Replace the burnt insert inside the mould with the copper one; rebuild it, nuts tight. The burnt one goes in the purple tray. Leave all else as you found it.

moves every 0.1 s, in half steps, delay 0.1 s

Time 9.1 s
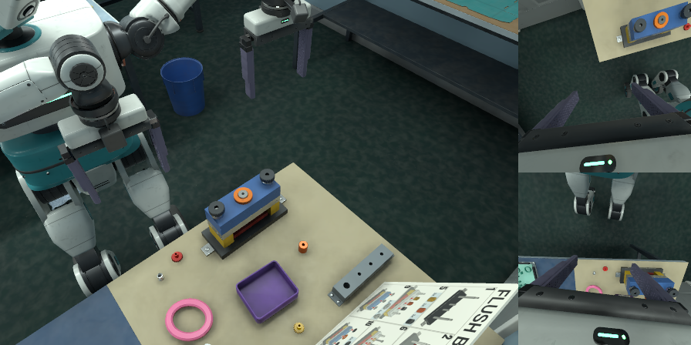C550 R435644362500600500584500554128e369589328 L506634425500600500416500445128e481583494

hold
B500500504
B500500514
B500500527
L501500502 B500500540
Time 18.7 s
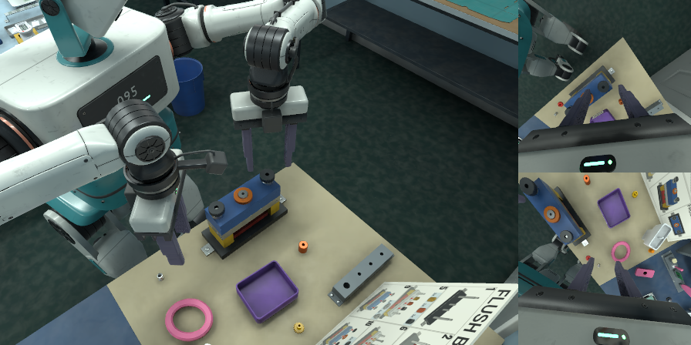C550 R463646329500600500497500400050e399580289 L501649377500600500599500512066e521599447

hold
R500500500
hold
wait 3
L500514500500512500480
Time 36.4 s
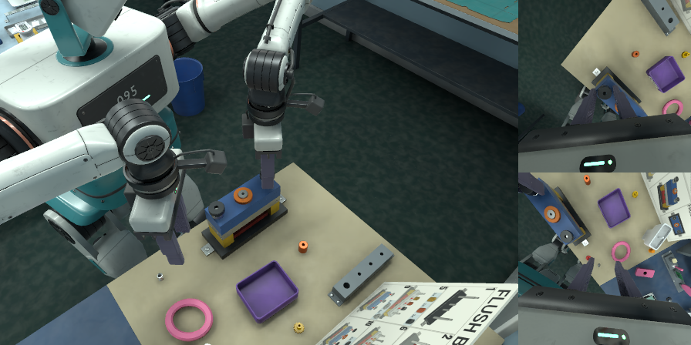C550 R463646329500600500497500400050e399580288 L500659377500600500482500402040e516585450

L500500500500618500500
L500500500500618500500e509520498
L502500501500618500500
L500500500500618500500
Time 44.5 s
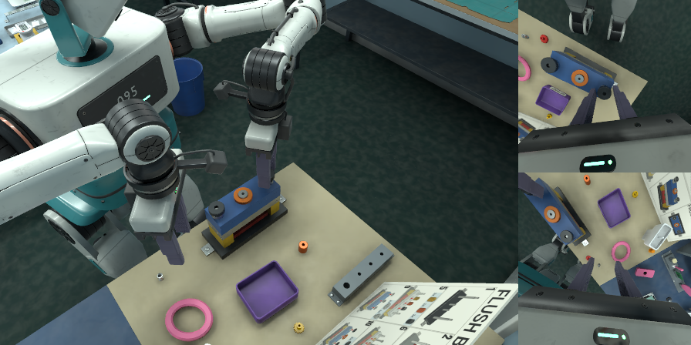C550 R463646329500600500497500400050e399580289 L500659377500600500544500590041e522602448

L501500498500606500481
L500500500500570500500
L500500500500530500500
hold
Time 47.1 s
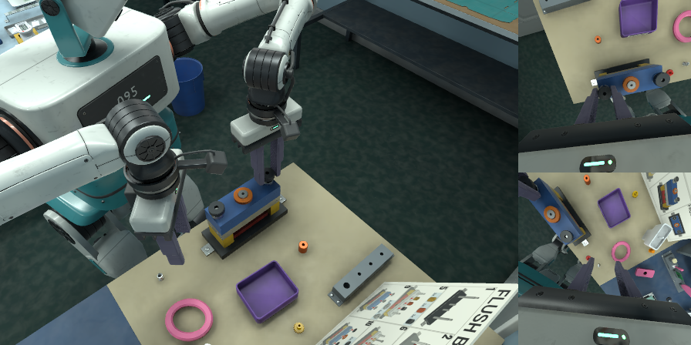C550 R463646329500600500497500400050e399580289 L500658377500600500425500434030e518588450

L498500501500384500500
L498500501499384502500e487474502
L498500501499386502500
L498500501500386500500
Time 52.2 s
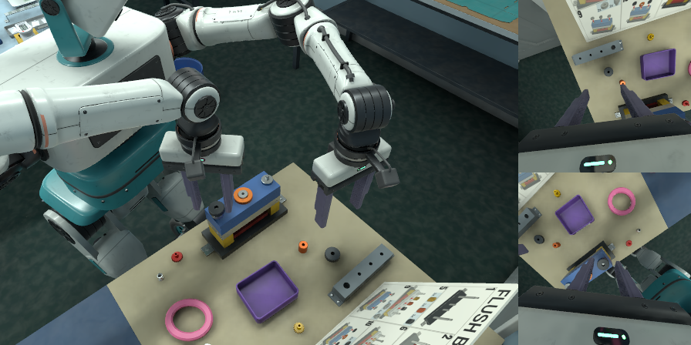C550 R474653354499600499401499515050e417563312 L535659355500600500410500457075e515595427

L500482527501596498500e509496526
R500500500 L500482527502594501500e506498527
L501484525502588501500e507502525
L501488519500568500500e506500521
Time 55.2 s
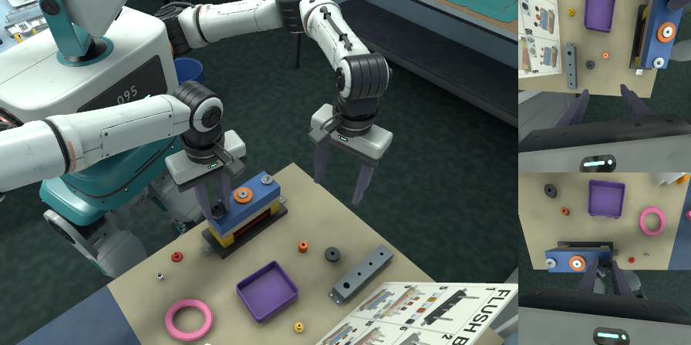C550 R475659356500600500421500439030e422573306 L535653364500600500421500561075e518595437

R500500500499384502500
R500500500499384502500
R500500500500384500500
R500500500500384500500e506528487
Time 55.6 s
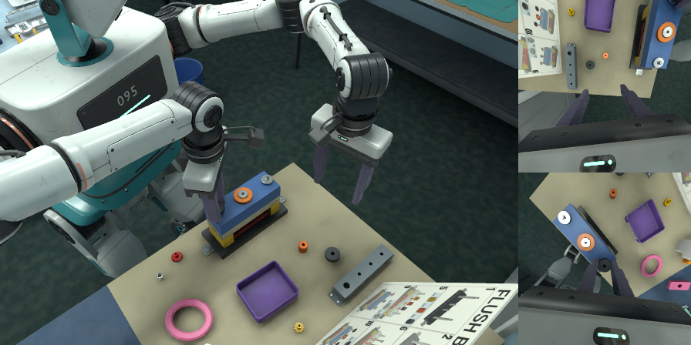C550 R475659356500600500497500400030e424580302 L535653364500600500421500561075e518595437

R500500500500384500500
R500500500500384500500
R500500500500384500500e507526490
R500500500500384500500
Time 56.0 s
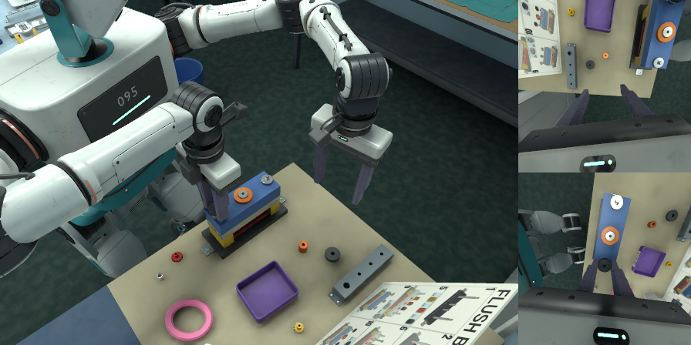C550 R475659356500600500581500442030e426588298 L535653364500600500421500561075e518595436

R500500500500384500500
R500500500500384500500e506522493
R500500500500384500500
R500500500500384500500
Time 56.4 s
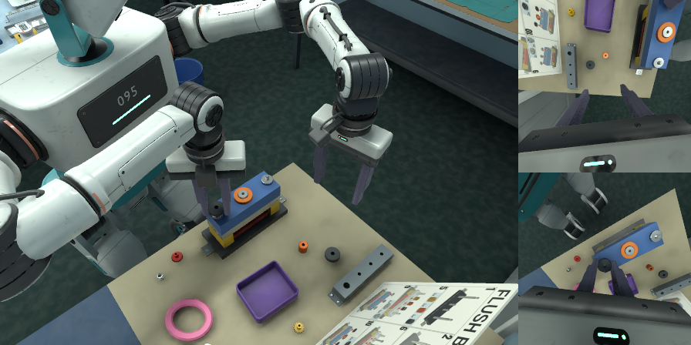C550 R475659356500600500599500515030e427592297 L535653364500600500421500561075e518595436

R500500500500384500500
R500500500500384500500e505520497
R500500500500384500500
R500500500500382500500
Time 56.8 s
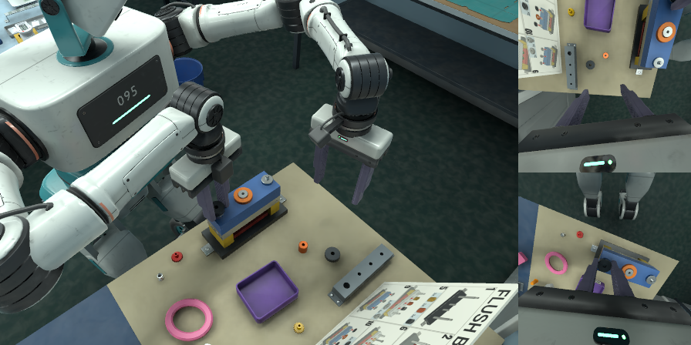C550 R475659356500600500552500585030e429597296 L535653364500600500421500561075e518595437

R500500500500382500500
R500500500500392500510e504514499
R500500500500434500500
R500500500500476500500
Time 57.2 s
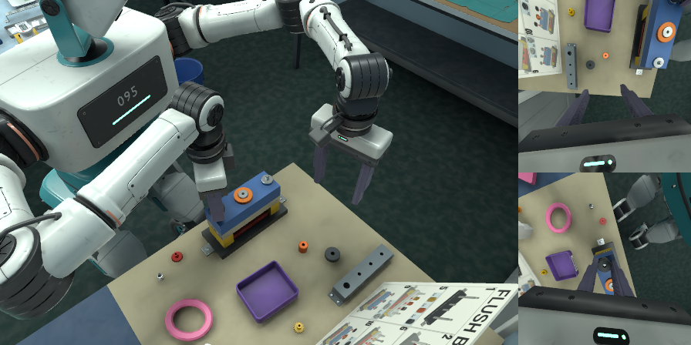C550 R475659356500600500469500595030e430602296 L535653364500600500421500561075e518595436

hold
hold
hold
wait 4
R498500499500550500500
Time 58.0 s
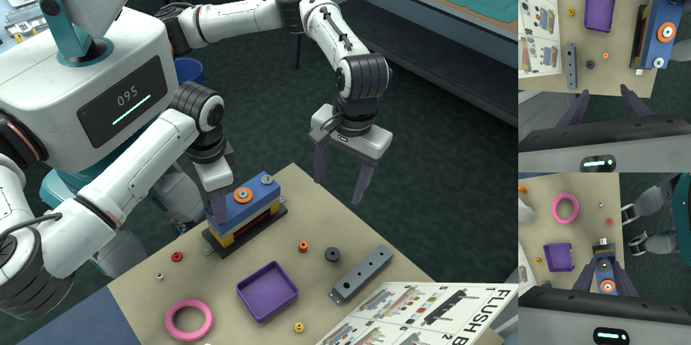C550 R475659356500600500459500591040e430602296 L535653364500600500421500561075e518595436

R498500499500600500500
R500500500500616500500e495478503
R501500502500616500500
R500500500500618500500
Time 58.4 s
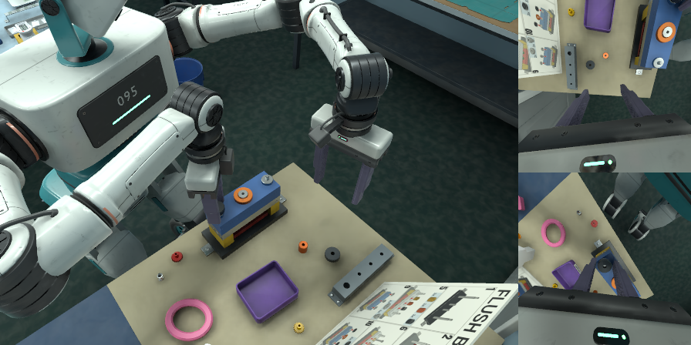C550 R475659356500600500517500599040e429599296 L535653364500600500421500561075e518595436

R500500500500618500500e491476502
R500500500500618500500
R500500500500618500500
R500500500500618500500
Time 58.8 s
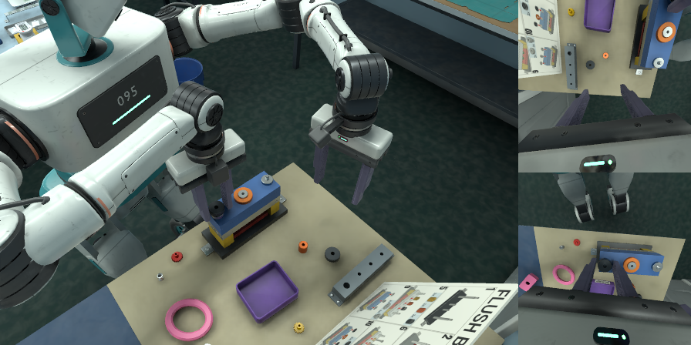C550 R475659356500600500592500539040e428593297 L535653364500600500421500561075e518595437

R500500500501618498500e490472505
R500500500501618498500
R500498500500618500500
R500500500502618501500e491470510
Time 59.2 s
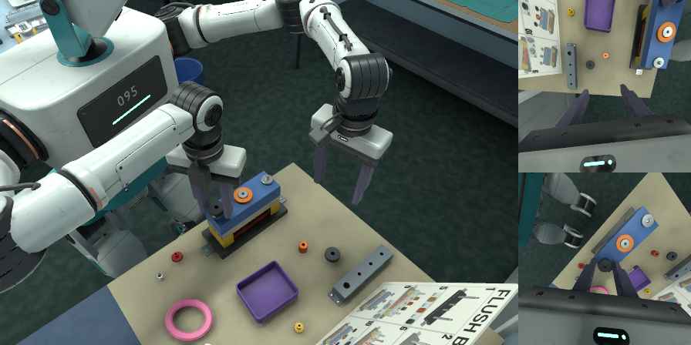C550 R475659356500600500593500463040e426589298 L535653364500600500421500561075e518595436

R500500500500618500500
R500500500500618500500
R500500500500618500500
R500500500500618500500e489466515
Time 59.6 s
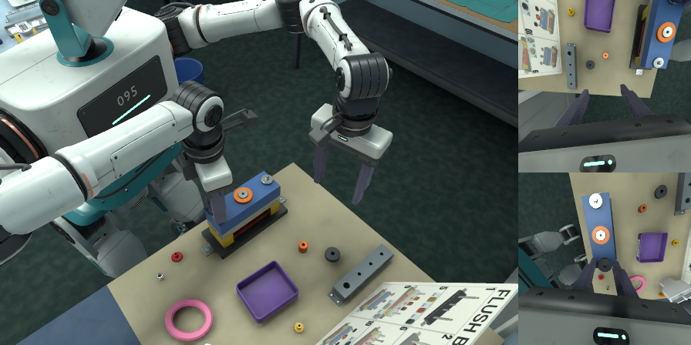C550 R475659356500600500529500404040e425582301 L535653364500600500421500561075e518595436

R500498500500618500500
R500498500500618500500
R500500500500618500500
R500500500498618499500
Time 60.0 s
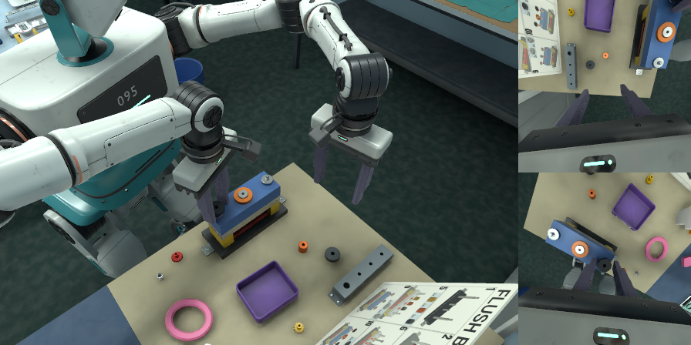C550 R475659356500600500444500417040e423575304 L535653364500600500421500561075e518595436

R500500500498610499481e489462528
R500500500500570500500
R500500500500530500500
R500500500
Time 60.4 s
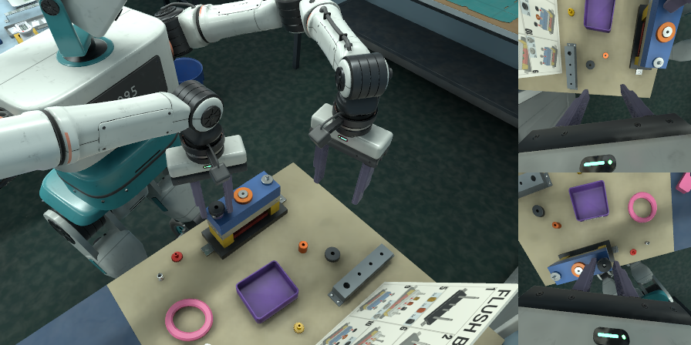C550 R475659356500600500402500479034e421568309 L535653364500600500421500561075e518595436

hold
hold
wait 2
R498500499500450500500
R498500499500400500500
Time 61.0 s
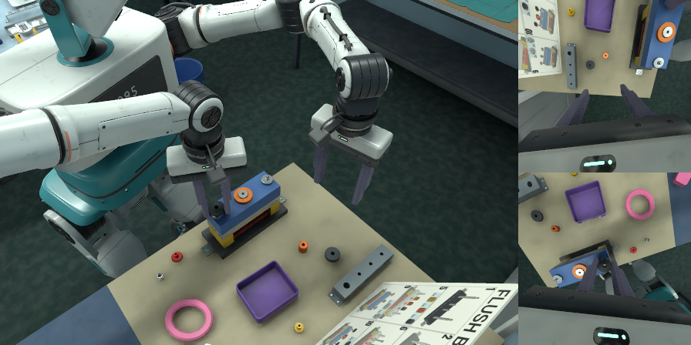C550 R475659356500600500403500477031e421570308 L535653364500600500421500561075e518595436

R498500499500382500500
R498500499500380500500
R498500499500380500500e510532482
R500500500499382502500
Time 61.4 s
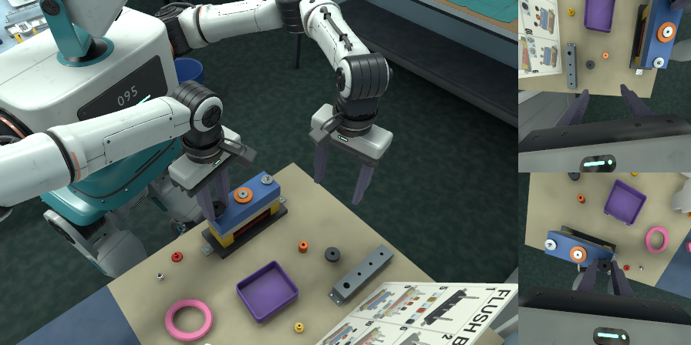C550 R475659356501600500447500415031e423576304 L535653364500600500421500561075e518595437

R500500500499382502500
R500500500500382500500
R500500500500382500500e506526487
R500500500500380500500
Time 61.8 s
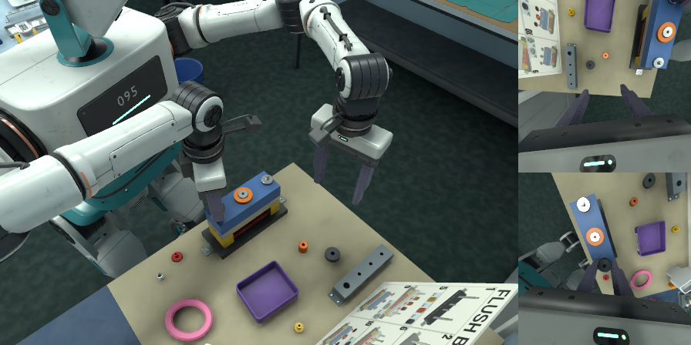C550 R475659356500600500533500405031e425583300 L535653364500600500421500561075e518595437

R499500502500380500500
R499500502500382500500
R499500502500382500500e508524494
R498500501500380500500
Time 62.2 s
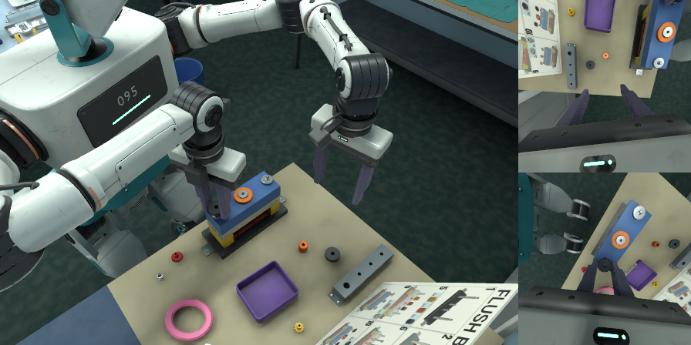C550 R475659356500600500594500467031e427590298 L535653364500600500421500561075e518595437

R498500501500380500500
R498500501500382500500
R498500501500382500500e505518497
R498500501500380500500
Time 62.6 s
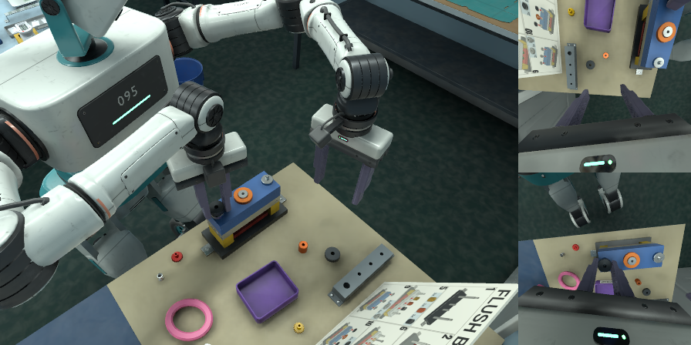C550 R475659356500600500579500562031e429596297 L535653364500600500421500561075e518595437

R498500501500380500500
R498500501500380500500
R498500501500382500500e504516499
R498500501500390500510
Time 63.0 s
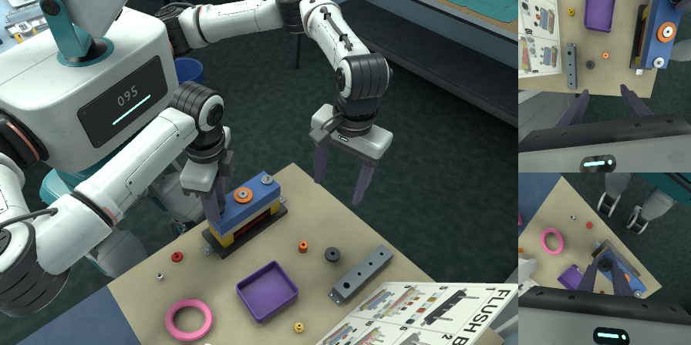C550 R475659356500600500511500599031e430600296 L535653364500600500421500561075e518595437

R498500501500430500500
hold
R500500500500496500500
R500500500
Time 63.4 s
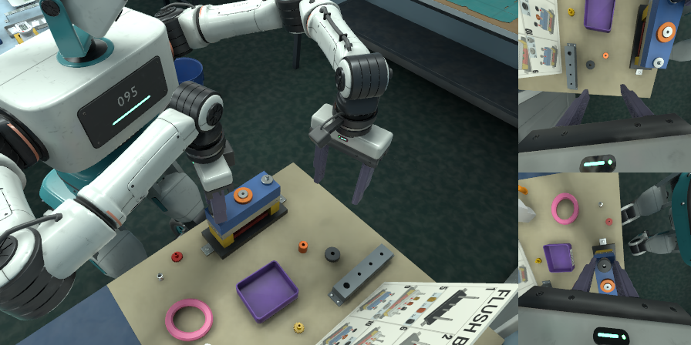C550 R475659356500600500459500591041e430602296 L535653364500600500421500561075e518595436

R500500500
hold
hold
R500500500500550500500
R500500500500600500500
